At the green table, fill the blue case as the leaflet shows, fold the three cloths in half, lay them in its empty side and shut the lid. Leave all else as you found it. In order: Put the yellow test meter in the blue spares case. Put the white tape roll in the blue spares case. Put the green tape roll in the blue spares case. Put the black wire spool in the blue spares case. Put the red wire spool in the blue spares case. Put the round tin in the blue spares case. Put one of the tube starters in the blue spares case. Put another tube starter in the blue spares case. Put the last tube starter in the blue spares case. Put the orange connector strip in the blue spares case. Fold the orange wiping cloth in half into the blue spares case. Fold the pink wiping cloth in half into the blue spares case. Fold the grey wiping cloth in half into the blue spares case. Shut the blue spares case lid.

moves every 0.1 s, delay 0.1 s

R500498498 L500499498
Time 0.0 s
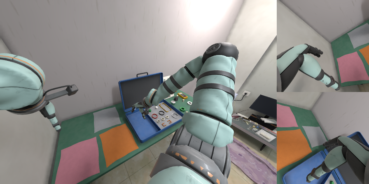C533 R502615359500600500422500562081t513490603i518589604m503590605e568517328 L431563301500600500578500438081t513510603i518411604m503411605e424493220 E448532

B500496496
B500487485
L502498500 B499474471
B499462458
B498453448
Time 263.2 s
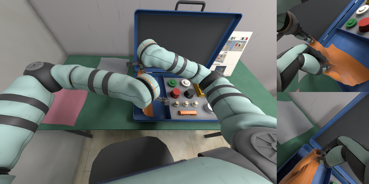C558 R511594345500600500501500600000t513533603i517544605m504543604e581573308 L510594305500600500494500400000t514466603i519455605m504457603e436553294 E488549

R514485499 L514486499
R513485499 L514485498
R513485499 L513485498
R514485499 L513485498
R514485498 L513485499
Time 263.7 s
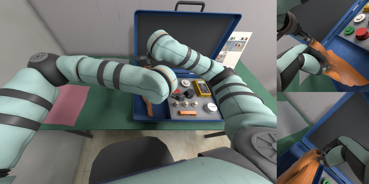C558 R519587345500600500501500600000t513533603i517544605m504543604e588567307 L518587305500600500494500400000t514466603i519455605m504457603e444546294 E488549

R513485498 L514485499
R514487499 L514487498e515495499
R515487499 L515488498e515497499
R515488498 L516488499e516496498
R516489498 L516489499e517496497
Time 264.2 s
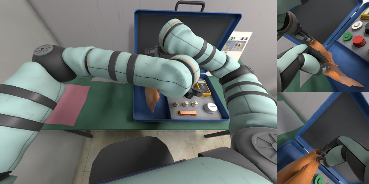C558 R527580345500600500501500600000t513533603i517544605m504543604e596562304 L527580305500600500494500400000t514466603i519455605m504457603e453541294 E488549

R517489499 L516490498e516496497
R516490499 L516491498e516497497
R517492498 L517492499e518499496
R517494498 L517494499
R516496499 L516496498
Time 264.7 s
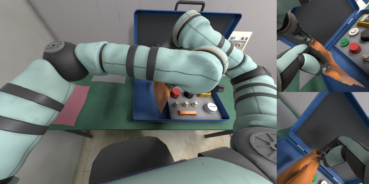C558 R537575345500600500501500600000t513533603i517544605m504543604e603560299 L537576305500600500494500400000t514466603i519455605m504457603e463539291 E488549

R515498499 L514498498e515491495
R511498499 L510498499e511491496
R506498499 L506498499e507503498
R502499499 L502498498e503508500
L500498499
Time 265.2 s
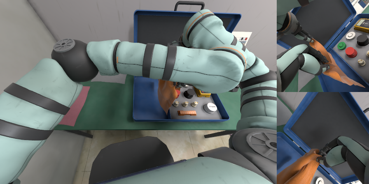C558 R543575345500600500501500600000t513533603i517544605m504543604e607561296 L543576305500600500494500400000t514466603i519455605m504457603e467538290 E488549

L499499499
R499497498
hold
hold
hold
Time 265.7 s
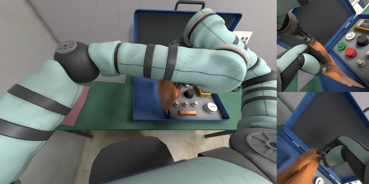C558 R544575345500600500501500600000t513533603i517544605m504543604e607560296 L543575305500600500494500400000t514466603i519455605m504457603e467538290 E488549

hold
hold
hold
hold
hold
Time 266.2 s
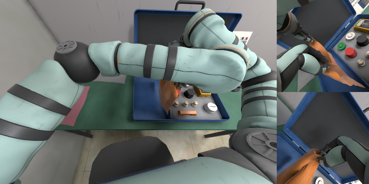C558 R544575345500600500501500600000t513533603i517544605m504543604e607560296 L543575305500600500494500400000t514466603i519455605m504457603e467538290 E488549

hold
hold
hold
hold
hold
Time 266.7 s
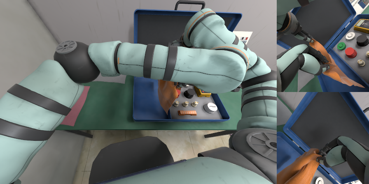C558 R544575345500600500501500600000t513533603i517544605m504543604e607560296 L543575305500600500494500400000t514466603i519455605m504457603e467538290 E488549

hold
hold
hold
hold
hold
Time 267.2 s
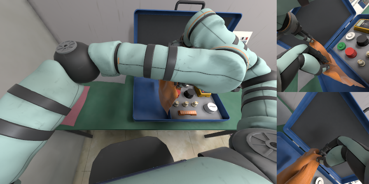C558 R544575345500600500501500600000t513533603i517544605m504543604e607560296 L543575305500600500494500400000t514466603i519455605m504457603e467538290 E488549

hold
hold
R499500499 L499499498
R498502499 L498501498e499496500
R497504498 L497504499e498494500
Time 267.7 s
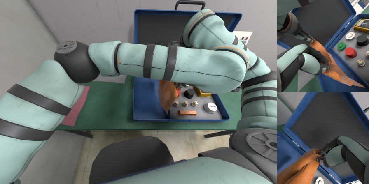C558 R543576345500600500501500600000t513533603i517544605m504543604e607561296 L543576305500600500494500400000t514466603i519455605m504457603e467537290 E488549

R496506498 L496506499e496498501
R494508499 L494507498
R492508499 L493508498
R491507499e492511503 L491508499
R490507498 L490508499
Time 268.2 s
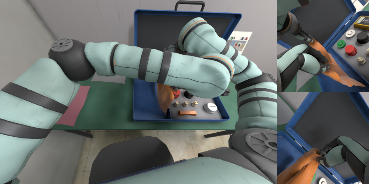C558 R540581345500600500501500600000t513533603i517544605m504543604e605565297 L540581305500600500494500400000t514466603i519455605m504457603e464538291 E488549

R489507498 L489507499
R489507499 L489507498
R489507499 L490507499
R490508499 L490508499
R490508499 L490508499
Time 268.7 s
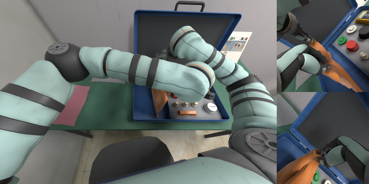C558 R535586345500600500501500600000t513533603i517544605m504543604e601569299 L535586305500600500494500400000t514466603i519455605m504457603e459541293 E488549

R490508498500500501500 L490508499
R490507498 L490508498
R490508498 L490508498
R490507499 L490508499
R490508499 L490508499
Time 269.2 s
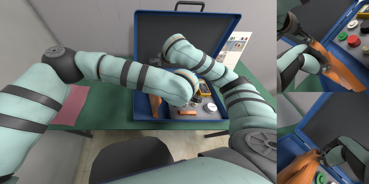C558 R530592345499600500501500600000t513533603i517544605m504543604e597573300 L529592305500600500494500400000t514466603i519455605m504457603e454544294 E488549

R490508499 L490508499
R490508498 L490508499
R490507499 L490508499
R490507499 L491508499
R490508498e490511501 L490508499e491511501
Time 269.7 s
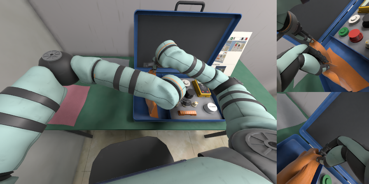C558 R525597345499600500501500600000t513533603i517544605m504543604e593577301 L524597305500600500494500400000t514466603i519455605m504457603e449547294 E488549

R491508498 L490508498e491511500
R490508499 L490508499e491509500
R490507499 L490507499e491508500
R490508499 L490508499
R490508499 L491508499
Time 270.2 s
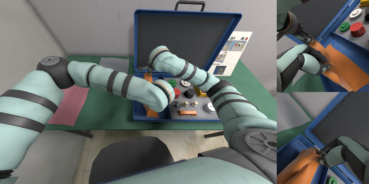C558 R520602345499600500501500600000t513533603i517544605m504543604e588581301 L519602305500600500494500400000t514466603i519455605m504457603e444552294 E488549

R490508498 L490508498e491512498
R491507498 L490508499e490516498
R492507498 L491507499e491513498
R493506499 L493506499
R494503499 L495503499
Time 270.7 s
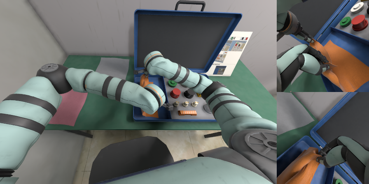C558 R515607345499600500501500600000t513533603i517544605m504543604e584584301 L515607305500600500494500400000t514466603i519455605m504457603e440558293 E488549

R496501499 L496501499
L498500499
hold
hold
hold
R499500498 L499499498
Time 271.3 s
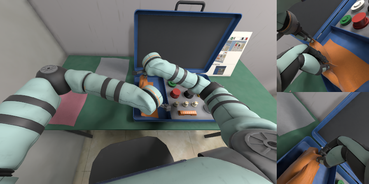C558 R514608345499600500501500600000t513533603i517544605m504543604e584585301 L514608305500600500494500400000t514466603i519455605m504457603e439558293 E488549

R498501498 L498501498
R498503498 L497503498
R497505498500501499500 L497505497
R496505497 L496506497
R497505497 L497506497
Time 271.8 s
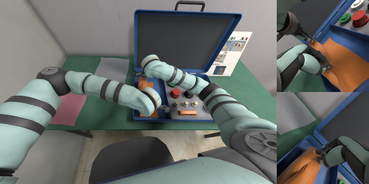C558 R513611344500600500502500600000t513533603i517544605m504543604e582586301 L513611304500600500494500400000t514466603i519455605m504457603e438560293 E488549

R499506497 L499505497
R501505498 L501505497
R504504498 L504504498
R507504498 L507504498
R508503498 L508504498
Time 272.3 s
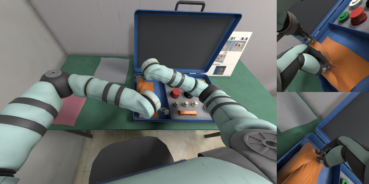C558 R515615344500600500502500600000t513533603i517544605m504543604e584588299 L514614304500600500494500400000t514466603i519455605m504457603e440563293 E488549

R508503497 L509503497
R509503497 L509503498501500500500
R508503498 L509503498
R507504498 L508504498
R508505498 L508505498
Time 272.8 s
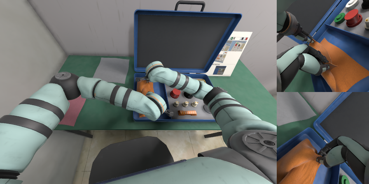C558 R520618343500600500502500600000t513533603i517544605m504543604e589588296 L520617303500600501494501400000t514466603i519455605m504457603e445565292 E488549

R507505498 L508505498
R507505498 L507505498
R507505498 L507506498
R506505499 L507506498
R506506499 L507506498
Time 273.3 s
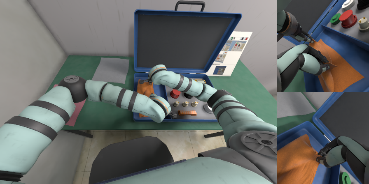C558 R524621343500600500502500600000t513533603i517544605m504543604e593589294 L524621303500600501494501400000t514466603i519455605m504457603e450567291 E488549

R506506498 L506506498
R506506498 L506506498
R505507498 L505507499
R504508499 L504508499
R503508499 L504508499
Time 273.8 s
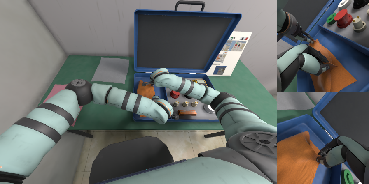C558 R527626343500600500502500600000t513533603i517544605m504543604e596590291 L528626303500600501494501400000t514466603i519455605m504457603e453570290 E488549

R503508499 L503508499
R502507499 L502507499
R501505499 L502505499
R501502499 L501503499
Lm500502500
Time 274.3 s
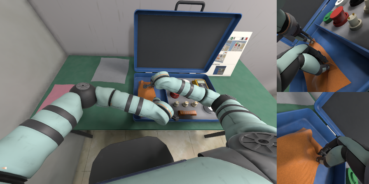C558 R529630343500600500502500600000t513533603i517544605m504543604e597591289 L529630303500600501494501400000t514466603i519455605m504457603e455573288 E488549

hold
hold
R499499499
R499500499t501507497i500497498m500502500 L500499498t500495497i498504498m500496500
R500500500500499500500t500492501i500511501m499513502 L500501498t499509501i499491501m500485502
R500501501t500480501i500520501m500518501 L500501497499500500500t499520502i499481501m500479502
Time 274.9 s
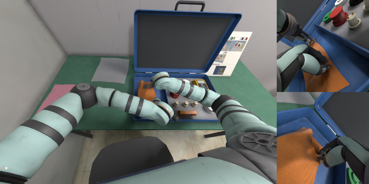C558 R529631343500600500501500600000t513533603i518546605m504547605e597591289 L529631303500600501494501400001t513467603i518454605m504453604e455573288 E488549

R500501501t500477501i500522500m500520500 L500501497t499522501i500479500m500484501
R500500501t500484501i500514500m500513500 L500500497t499516501i500486500m500488500
R499499501t500493500 L499499496t500507500
R499498502 L499499496
R499498502 L499499496
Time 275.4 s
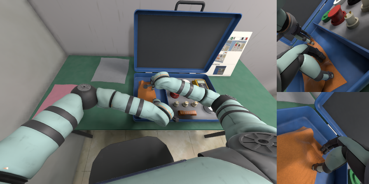C558 R529632344500600500501500600042t513512605i518567605m503566605e597591289 L529632301500600500494500400042t513488605i518434606m504434605e455574288 E488549

R499498502 L500498496
L500498496
R500498501 L499498496
R500498502 L499498496
R499498502 L499499497
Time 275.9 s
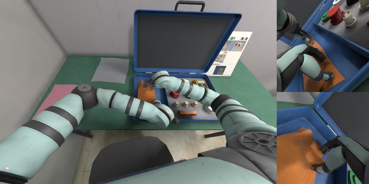C558 R529632346500600500501500600042t513512605i518567605m503566605e596591290 L529631300500600500494500400042t513488605i518433606m504433605e455574288 E488549

hold
L499498498
R500498499 L500498498
hold
hold
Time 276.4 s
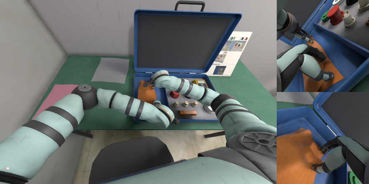C558 R529632346500600500501500600042t513512605i518567605m503566605e596591290 L530632299500600500494500400042t513488605i518433606m504433605e455574288 E488549

hold
R499497499 L499497499
R499495499 L499495499
R499492499 L499492499
R500488499 L498488498
R499483499 L498483498
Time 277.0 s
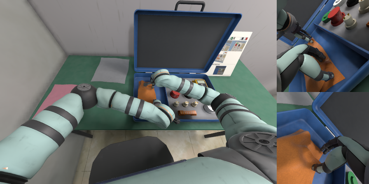C558 R529629346500600500501500600042t513512605i518567605m503566605e596590290 L529629299500600500494500400042t513488605i518433606m504433605e455573288 E488549

R499478499 L498478499501499499500
R499473499 L497473499
R498470499 L496471498500500500500
R498469499 L496470498
R499472499 L497472498
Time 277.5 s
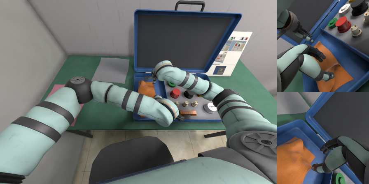C558 R529615346500600500501500600042t513512605i518567605m503566605e596585294 L528615299501600500494500400042t513488605i518433606m504433605e453565291 E488549

R499479499 L498480498
R499486499 L498487498
L498493499
L499497499
hold
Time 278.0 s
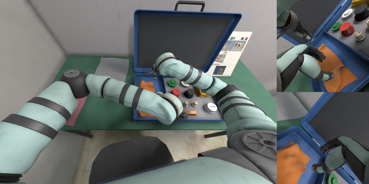C558 R528609346500600500501500600042t513512605i518567605m503566605e596582296 L527609299500600500494500400042t513488605i518433606m504433605e453561292 E488549

hold
R499502497 L500502500501500500500
R499506496499500500500 L501507501502500500500
R500514494497500500500 L503514503503500500500
R500520492496500500500 L504521505504500500500
R500523492496500500500 L505524506504500500500
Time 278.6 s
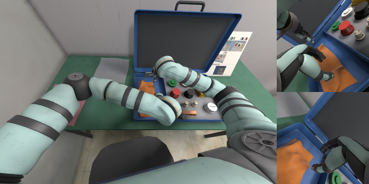C558 R529615344500600496501504600042t513512605i518567605m503566605e597584294 L529615301500600504494504400042t513488605i518433606m504433605e455565291 E488549

R499524491496500500500 L505524507504500500500
R499521491497500500500 L504521505504501500500
R499517493498500500500 L502517504503501499500
R499512495 L501512503
R500509496 L500509501501500500500
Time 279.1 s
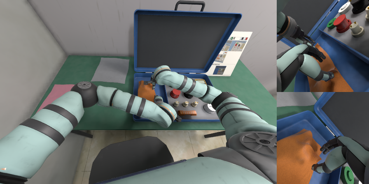C558 R528627340500600491501509600042t513512605i518567605m503566605e596589291 L531627304500600510494510401042t513488605i518433606m504433605e457572288 E488549

R500507496e501500499 L499506500
R499505496 L499505500
R499504498 L499504501
R499503498 L499503500
R500502498 L499502499
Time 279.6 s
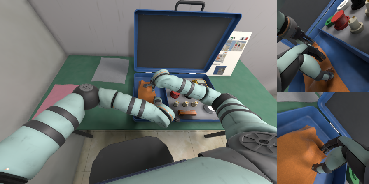C558 R528631339500600491501509600042t513512605i518567605m503566605e597590290 L531631305500599510494510401042t513488605i518433606m504433605e457573288 E488549

R500501498 L500501499
hold
R499499499 L499499499
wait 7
Ri501500500
R499499499499500500500
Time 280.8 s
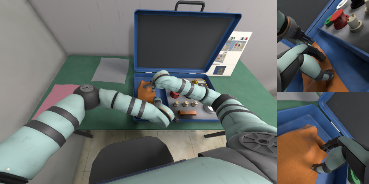C558 R529632339500600491501509600042t513512605i518567605m503566605e597591290 L531631305500599510494510401042t513488605i518433606m504433605e457574288 E488549

L500499498t499500499
R499499500 L500500497500499499500
R499499502 L499499497
R499499503 L500499496
R499500503m500501500 L500499495
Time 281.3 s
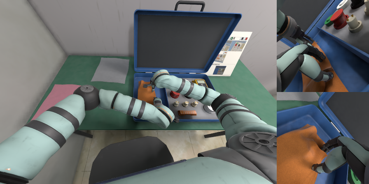C558 R528632340500600490501510599042t513512605i518566605m503566605e596590290 L531632304501599510495510401041t512488604i518433606m504433605e457575287 E488549

R499499503i500501500 L500499495t501501501
R499499503m500502500 L500499495
R499499503i499502500 L500498495
R499499503 L500499495
R499499503 L500499496
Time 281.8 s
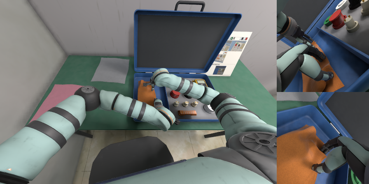C558 R528632343500599490501510599041t513512605i518565605m503566605e596590291 L532632302501599510495510401041t513487605i518433606m504433605e458575287 E488549

R500499502500500499500i500503500 L500499497
R500499501 L500499498t500503500
L500499498
hold
Lt501502500
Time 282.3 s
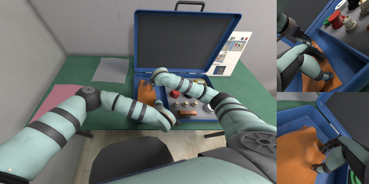C558 R528632343500599490501510599042t513512605i517566605m503567605e595590291 L532632301501599510495510401042t512488604i518433606m504433605e458575287 E488549

hold
Lt501502500
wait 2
R499499500i501503501
Rm500501501
R499499501 L500499498
R500500502 L500499497
R500500503i500502500 L500499496
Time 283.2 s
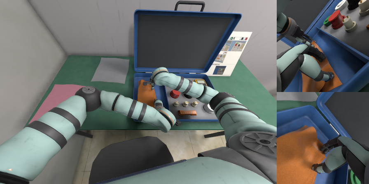C558 R528632344500600490501510600042t513512605i518567606m503567606e595590292 L532632301501599510495510401042t513488604i518433606m504433605e458575287 E488549

R499500503 L500499496500501500500
R499500503 L500499496e498508497
R499500503 L500499496e498512495
R499500503 L500499496t500501501e499508496
R499500503 L500499496
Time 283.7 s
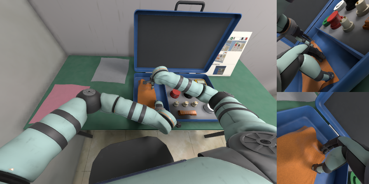C558 R528632346500600490501510600042t513512605i518566606m504566606e594590293 L532632299501600510494510401042t513488604i518433606m504433605e458579285 E488549

R500500503i500504500m500502500 L499499496
R500500503 L499500496t499501500
R499500503500501501500 L500500497
L500500497
Lt500504500
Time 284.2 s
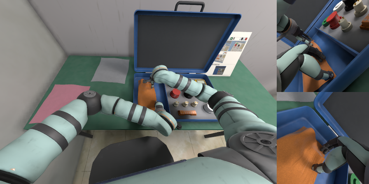C558 R528632348500600490502510600042t513512605i518566605m504567605e594590293 L533632298501600510494510401040t513486605i518433606m504433605e458580285 E488549

R500500500i500504500
Lt500505500
hold
Lt500505499
Lt500505499
hold
Lt500504500
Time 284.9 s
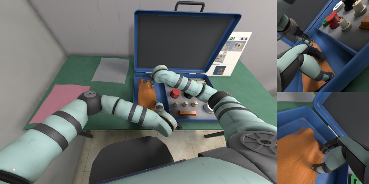C558 R528632348499600490502510600042t513512605i518567605m504567605e594590293 L533632298501600510494510401043t512489604i518433606m504433605e458580285 E488549

hold
L499498499
R499498499 L499497500t501502501
R499495499 L499494500t501499501
R499492499m499500500 L499491500t500497500
R499486499500499499500i500499500m500499500 L498487500500500501500
